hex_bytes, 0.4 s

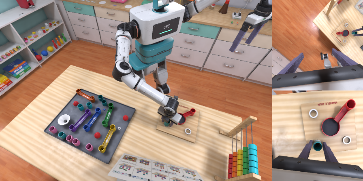R 189 854 407, 9 99 12, 79 0 -61, 47. L 568 460 675, 0 100 0, -86 0 -50, 128. Base. Camera 899, -1 78 62, 100 2 0

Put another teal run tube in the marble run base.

7FE69C5AE7EF835843A24800800800800800800000800800800
